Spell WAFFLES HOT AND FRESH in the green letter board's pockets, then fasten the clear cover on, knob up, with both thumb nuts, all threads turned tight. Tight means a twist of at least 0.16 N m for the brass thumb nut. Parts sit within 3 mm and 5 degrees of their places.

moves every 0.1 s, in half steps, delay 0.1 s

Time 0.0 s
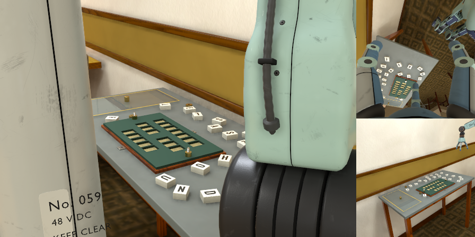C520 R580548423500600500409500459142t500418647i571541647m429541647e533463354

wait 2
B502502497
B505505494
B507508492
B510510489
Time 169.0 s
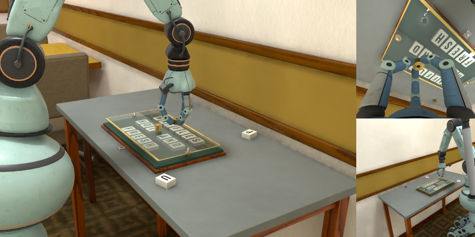C520 R504602517500600501428499569019t500489645i517510646m481510646e451472507

R534534441498414499500
R525540456498434499500
R515536476498460499500
R504526493498484499500
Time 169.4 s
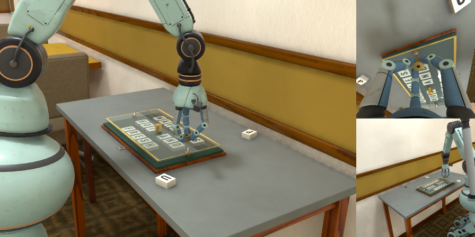C520 R510609507500600501404500527019t500489645i517510646m481510646e460476505

R498516499
hold
R500500500
hold
hold
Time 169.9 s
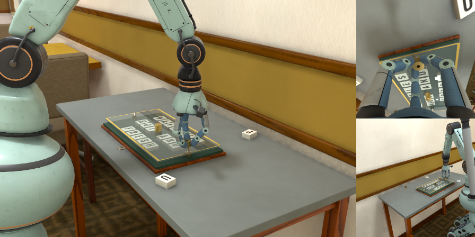C520 R510611507500600500403500525019t500489645i517510646m481510646e461477505

Rt499507497i486495494m516492492
hold
hold
R504502498502500504500t499507497i488495495m515493493
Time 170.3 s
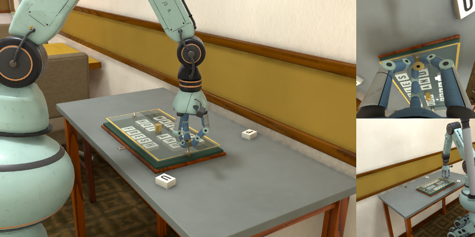C520 R510611507500600500403500525019t500489646i517510646m481510646e461477505

R508504495505500508500
R506504494t499506497i489496495m514493493
Rt499506497m513493494
R500502500t499506497i490496495
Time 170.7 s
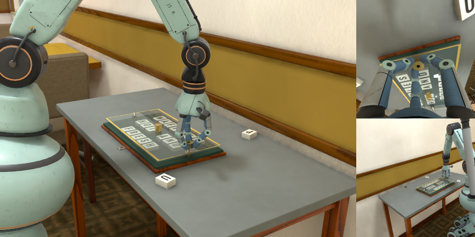C520 R511612506497600502403497525019t500489646i517510646m481510646e463479504

R499504502t499506497m513494494
R500506500t499506497i490496496
R500506500
R500508500
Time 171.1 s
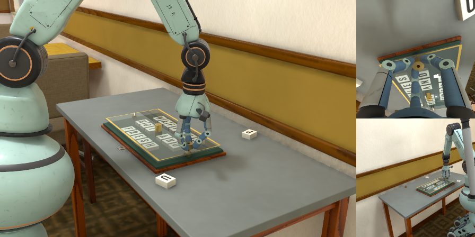C520 R511613506497600502403497525019t500489646i517510646m481510646e464479504

R500508500500508500500t499505498
R497504498500548500500
R496502495500592500500
R494502494499614502500t499505497i490497496m513492493
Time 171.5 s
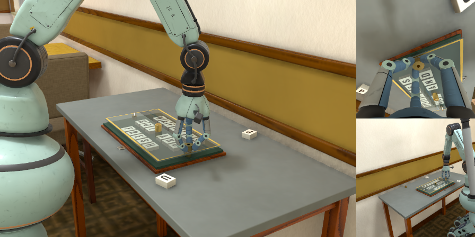C520 R511614506498600503417497556019t500489646i518509646m481510646e464479504

R492502495499620502500
R490502496500620500500t499505497m512493494
R491502499500618500500
R490502501500620500500
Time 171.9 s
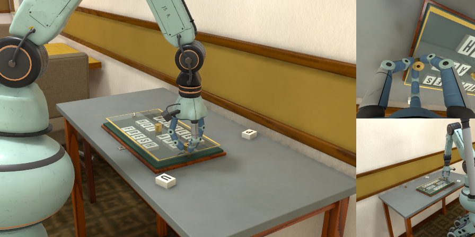C520 R509614505501600504491496600019t500488645i518509646m481510646e463478504

R492502502500620500500
R492502505502616501500
R494502506502618501500
R495502508500618500500
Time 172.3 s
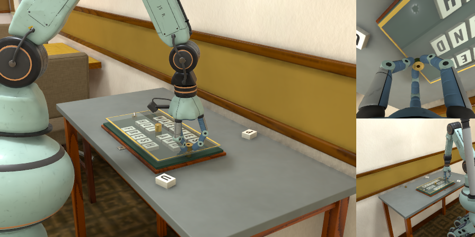C520 R508614506504600503572495570019t500489645i517509646m481510646e461477504

R496502510500618500500
R499502509500618500500
R501502510500620500500
R502502508500620500500
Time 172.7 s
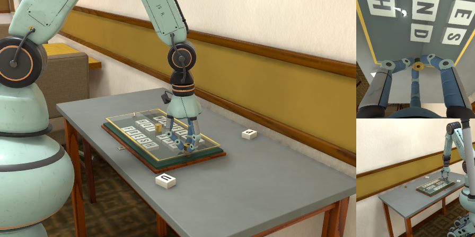C520 R507614507505600499599495489019t500489645i517509646m481510646e461477506

R505500508502620501500
R507502507502618501500
R507502507500618500500
R508500505500616500500
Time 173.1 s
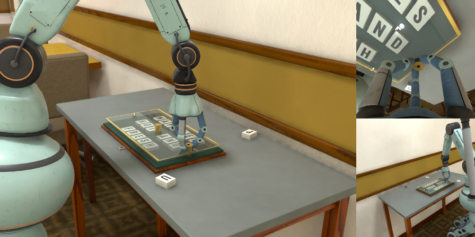C520 R508614508502600497554496416019t500489645i517509646m481510646e462478507

R508502503500618500500
R509502501500620500500
R510502499500620500500t499505498i490498496m512492494
R509502496500618500500
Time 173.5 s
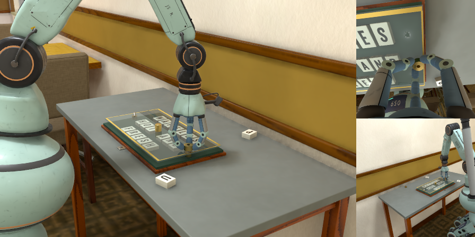C520 R510614508499600497469496405019t500489645i517509646m481510646e464480507

R508502495500618500500
R504502493500618500500
R504502493500610500500
R503502495500570500500
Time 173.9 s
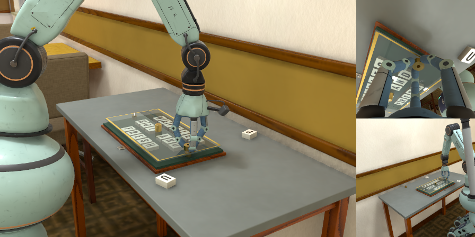C520 R511614507497600499408497461019t500489645i517510646m481510646e465480506

R501502498500526500500
hold
hold
Rt499504498i492498497m510494495
Rt500501499i497499499m503498498
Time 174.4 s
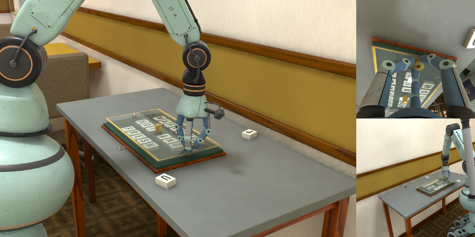C520 R511614507497600500404497472021t500488645i518510646m480510646e465480506

Rt500499500i501501500m499501500
Rt500497500i503502500m497501500
Rt500495500i504503500m496502500
Rt500486501i507504501m493504501
Rt500488501i504502501m496503501
Ri501500500m501501501
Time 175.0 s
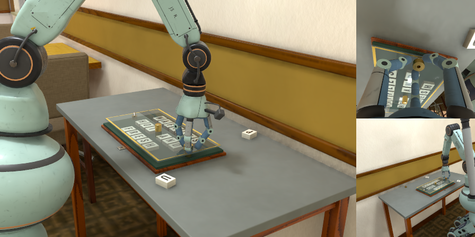C520 R511614507497600500404497472038t500476646i524514647m474514646e465481506

R498498499500492500500
R491498499502450497500
R487498499503406492500i499500500
R489498498501386494500
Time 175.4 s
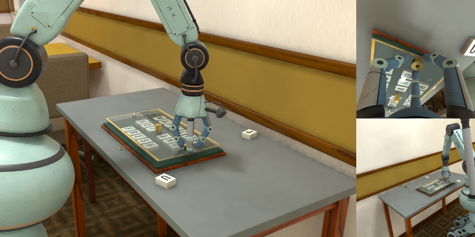C520 R510614507500600500420500440037t500474646i523513646m477513647e463479506

R496498500501384498500
R500500500500382500500
R500500500500380500500
R500500500500382500500
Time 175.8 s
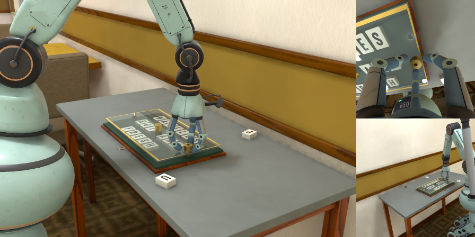C520 R509614507501600500496500400037t500474646i523513646m477513647e463479506

R500500500500382500500
R500500500500382500500
R500500500500382500500
R501500498500382500500
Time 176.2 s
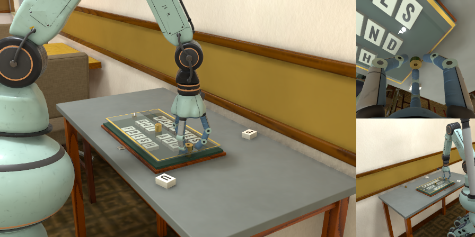C520 R509614507501600500575499433037t500474646i523513646m477513647e462478506

R501500498500382500500
R500500500500380500500
R500500500500380500500
R500500500500382500500
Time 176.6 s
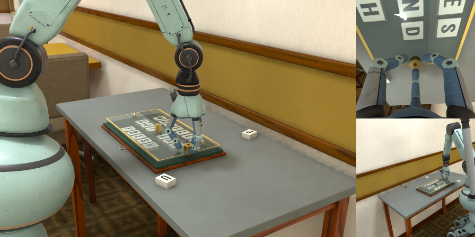C520 R509614507501600501599499515037t500474646i523513646m477513647e463478505

R500500500500380500500
R500500500500382500500
R500500500498382499500
R500500500498380499500
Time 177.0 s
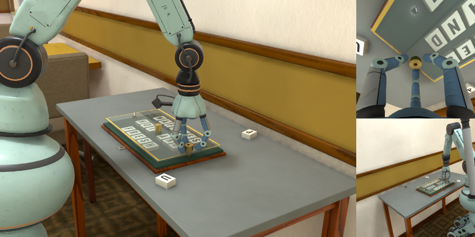C520 R509614507501600501550499587037t500474646i523513646m477513647e463478505

R500500500500382500500
R500500500500382500500
R500500500500382500500
R500500500500382500500
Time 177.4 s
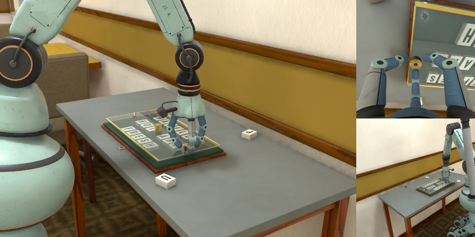C520 R509614507500600501464499593037t500474646i523513646m477513647e463479505

R500500500498382499500t500504500i496498500m505497500
R500500500498382499500
R499500502500398500500t500504500i496498500m505497500
R500500500500480500500t500504500i496497500m505497500
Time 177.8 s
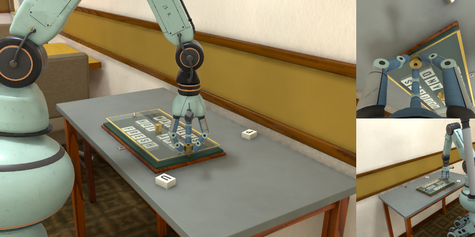C520 R509614507500600500407500536028t500478646i519511646m481511647e463479505

R500500500500568500500t500504500i496497500m505497500
R500500500500612500500t500504500i496497500m505497500
R500500500500620500500t500501500i498500500m502498499
R501502498500620500500t500504498i494498497m506495496
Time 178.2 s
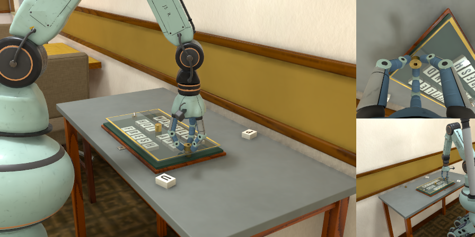C520 R509614507500600500448500586023t500480647i517509647m484510648e463479505

R501502498500620500500t500507497i489495495m510493494
R500500500500622500500t500509496i488494494m512491493
R500500500500618500500
R500500500500618500500
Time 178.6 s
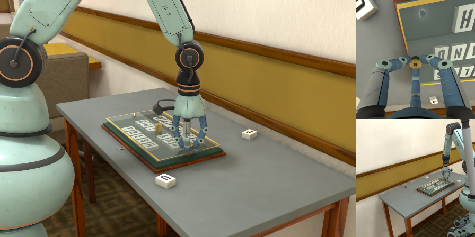C520 R509614507501600500534500594021t500481646i516509646m485509647e463479505

R500500500500622500500
R500500500500620500500
R498500499500620500500
R498500499501618498500
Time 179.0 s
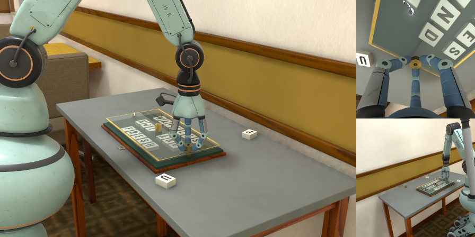C520 R509614507501600500595499531021t500481646i516509646m485509647e463479505

R500500500501618498500
R500500500502618501500
R499500502502618501500
R499500502500620500500
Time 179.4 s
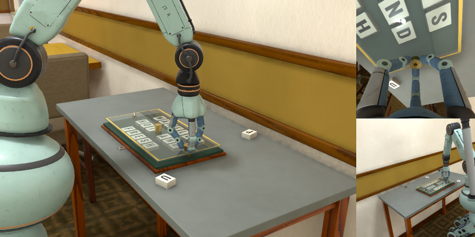C520 R509614507501600501584500446021t500481646i516509646m485509647e463479505

R499500502500620500500
R499500502500620500500
R500500500500618500500
R502500501500620500500
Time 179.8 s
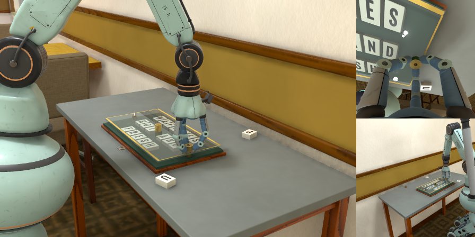C520 R509614507501600500522500402021t500482646i516509646m485509647e463479505

R501500503500620500500
R502500501500620500500
R502500501500618500500t500506498i491496496m508494496
R502500501500618500500t500502499i497499499m503498499
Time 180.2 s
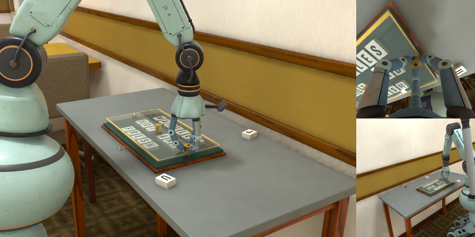C520 R509614507500600500429500430021t500482646i516509646m485509647e463479506

R502500501500610500500t500499500i501500500m499500500
R500500500500572500500t500497500i503501500m497501500
R500500500500526500500t500495500i504502500m496502500
Rt500493500i505504499m492503499
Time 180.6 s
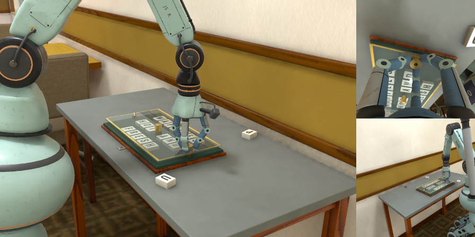C520 R509614507500600500403500475027t500478646i519510647m482511647e463479505

Rt500495500i504503500m495502500
Rt500498500
R500500500500492500500
R500500500500450500500
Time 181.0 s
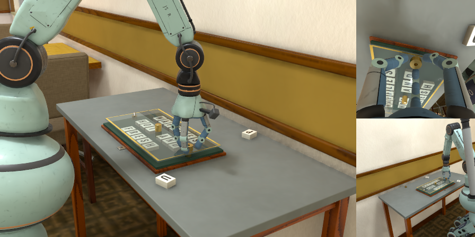C520 R509614507500600500404500473037t500474646i523513646m477513647e463479505

R500500500500406500500
R500500500500388500500
R500500500500384500500
R500500500500382500500
